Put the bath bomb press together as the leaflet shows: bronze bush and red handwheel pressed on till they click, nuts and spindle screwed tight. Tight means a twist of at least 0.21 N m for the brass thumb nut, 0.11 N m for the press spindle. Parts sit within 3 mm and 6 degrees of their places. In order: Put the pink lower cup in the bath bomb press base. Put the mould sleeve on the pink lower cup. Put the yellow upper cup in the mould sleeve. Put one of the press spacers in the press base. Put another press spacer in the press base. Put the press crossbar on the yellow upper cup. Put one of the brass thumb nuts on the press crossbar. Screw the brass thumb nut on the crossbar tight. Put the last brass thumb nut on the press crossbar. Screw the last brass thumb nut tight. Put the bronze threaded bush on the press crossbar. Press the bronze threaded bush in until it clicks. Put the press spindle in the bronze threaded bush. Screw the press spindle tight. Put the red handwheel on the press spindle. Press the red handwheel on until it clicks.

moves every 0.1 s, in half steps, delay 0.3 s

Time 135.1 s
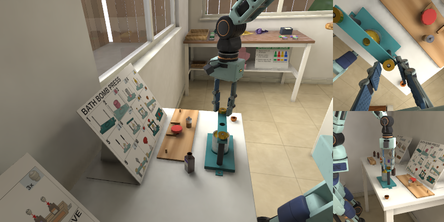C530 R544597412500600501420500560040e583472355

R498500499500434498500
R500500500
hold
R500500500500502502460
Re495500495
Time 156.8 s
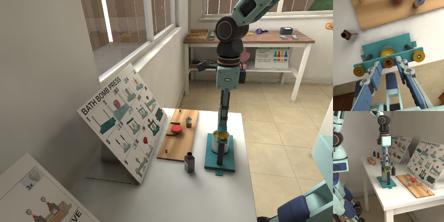C530 R540596394500600501523499597037e585469343

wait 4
R500496500
R500494500
hold
hold
R500494500500500500515
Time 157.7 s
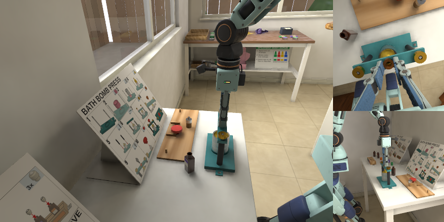C530 R540597394500600500523500597025e584469344

hold
hold
R500500500
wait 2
R494472510
R487446522500502500505
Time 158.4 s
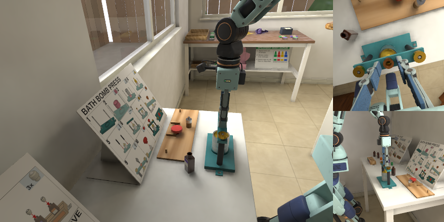C530 R540596394500600500523500597040e584469344

R469452549500510500500
R452478575500520498509
R443500588500524498500e421536538
R443514588500524500500
R445528586502522501500
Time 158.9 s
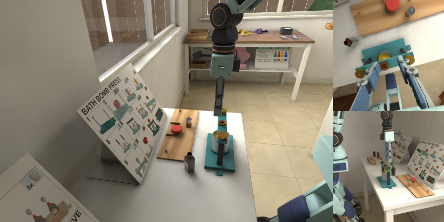C530 R535587402500600501528499596047e584469344

R447542585502520501500
R449554578502518501500
R455560569500518502503
R467558549500512502500
R482548529502506501500
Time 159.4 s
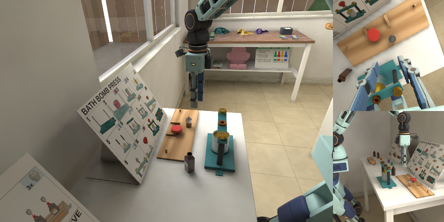C530 R521594425501600500547499588050e563482358

R495526512
hold
hold
R498500499
hold
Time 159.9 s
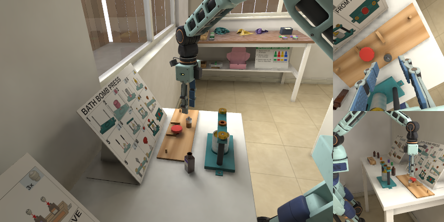C530 R515606435501600500554499584053e553494368

hold
R502522500
R501542498
R500550498
R500548498500500502500
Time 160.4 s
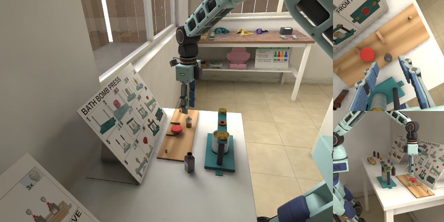C530 R515606435500600501554499584053e554494368

R500542500
R500532500
R500518500
hold
hold
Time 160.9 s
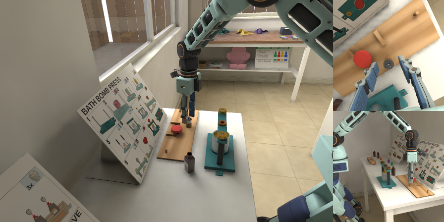C530 R515619434500600501554499584053e551498371

R500498500500500500460
R500500500500500500460
R500500500500500500460
R500500500500500500461
hold
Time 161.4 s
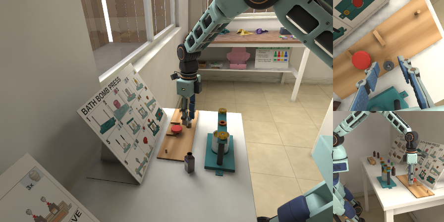C530 R515620434500600501554499584045e550499371

hold
hold
hold
R500466500
R501432498
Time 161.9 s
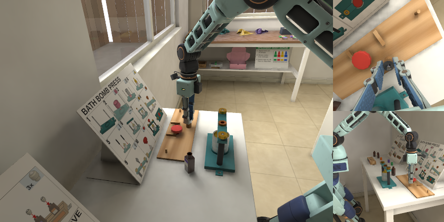C530 R515620434500600501554499584025e550499371

R511412485
R520408471
R530410454
R540418443500498498500
R544426434
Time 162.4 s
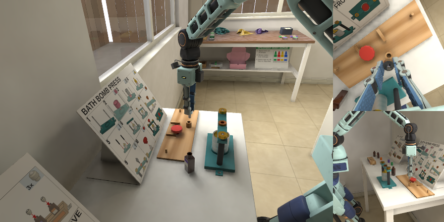C530 R516605432499600501554499584025e554493367

R547430431498498499500
R549444424498498499500
R554458419498498499500
R557478414500498498500
R556494416500498498500
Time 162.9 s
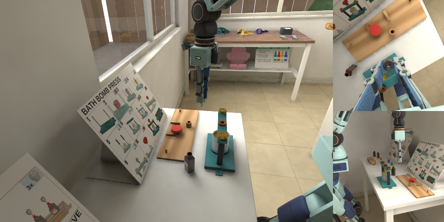C530 R527584415499600501553499585025e571476352

R543514438498498499500
R524526463498498499500
R507520486
hold
hold
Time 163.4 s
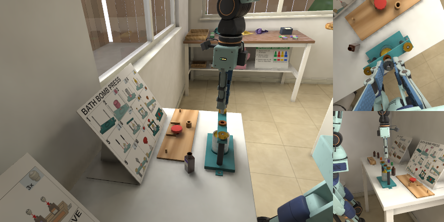C530 R540582395499600501551499586025e592467340

hold
R500516500
R500530498500500498500
R498528499
R498518499
R500512500
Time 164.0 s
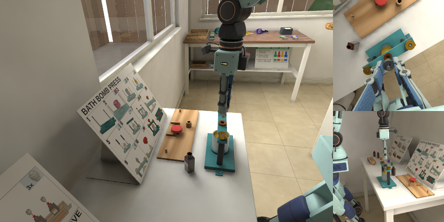C530 R540585394500600501551500586025e591467340

R502512500
hold
hold
R502512500
R502514500500506500500
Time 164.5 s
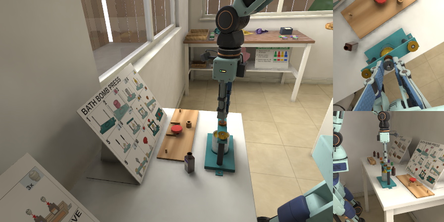C530 R540589394500600501551499586025e587468341

R502514500500542500500
R502514501500580500500
R502514501500598498500
R502514501500600498500e480504493
R502514501500600500500e481502490
R502514500500602500500
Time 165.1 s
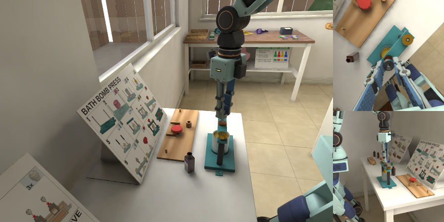C530 R540589394500600501580500560025e587468341

R502514500500602500500
R502514500500602500500
R504514499500602500500
R504514499500602500500
R502514500500602500500
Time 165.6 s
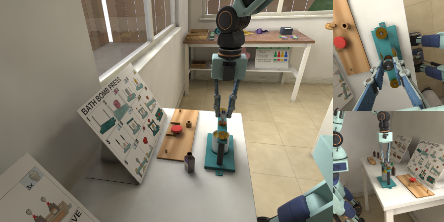C530 R540590394500600501595500470025e585468338

R502514500500594498500
R502514500500560498500
hold
hold
hold
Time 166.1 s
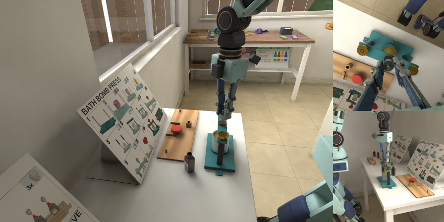C530 R540590394500600500537500407025e582469336

R502514500500500500510
hold
hold
hold
hold
R498500500
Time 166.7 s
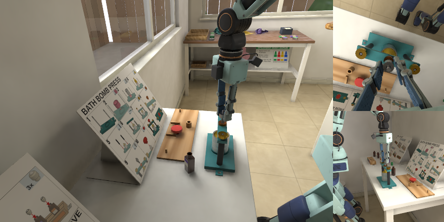C530 R541591394500600500534500406034e581469336

R498500499500476500500
R498498500500432500500
R500498502500400500500
R500498500500392500500
R498498500500390500500
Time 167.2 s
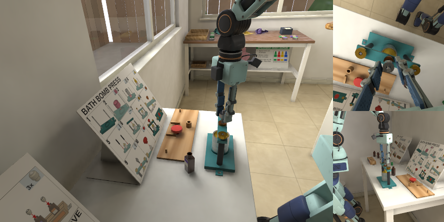C530 R540592394500600500540500408035e581469336

R500498500500392500500
R500498500500390500500
R500498500500390500500
R498500500500392500500
R498500500500390500500
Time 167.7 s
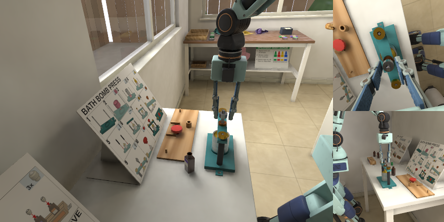C530 R540591394500600500599500484035e585468339

R500498500500388500500
R500498500500390500500
R500498500500392500500
R500498500500392500500
R500498498500392500500
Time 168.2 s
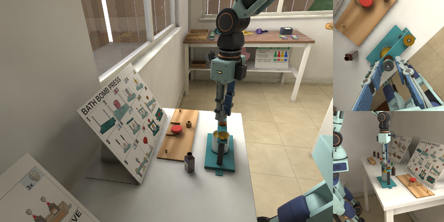C530 R540591394500600500563500577035e587468341

R500500498500392500500
R500500500500392500500
R500498500500390500500
R502498500500390500500
R502498500500392500500
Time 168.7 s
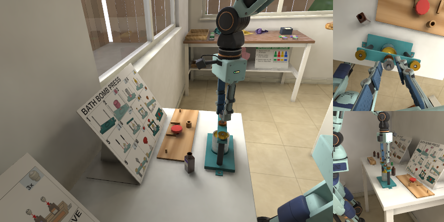C530 R540590394500600500466500594035e588468342

R500498500500390500500
R500498500500390500500
R502498500500390500500
R502498500500390500500
R500500500500416500500
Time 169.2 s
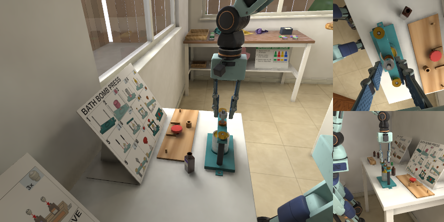C530 R540590394500600500402500518035e590468344

R500500500500460500500
hold
R500500500
hold
hold
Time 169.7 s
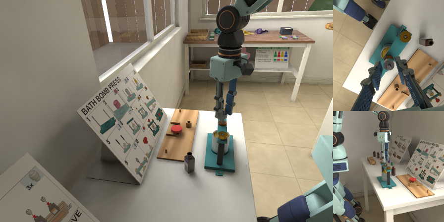C530 R540589394500600500419501442035e591467344

R500500498500500502500
R498500499500500502465
hold
hold
R500500500
hold
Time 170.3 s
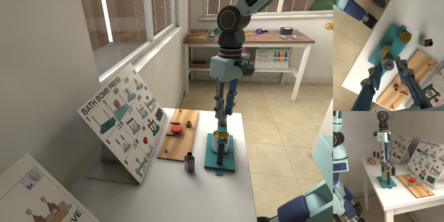C530 R540589393500600501419500442033e591467344

hold
R500504500
R500510500
R500512498500524500500
R500514498500566500500
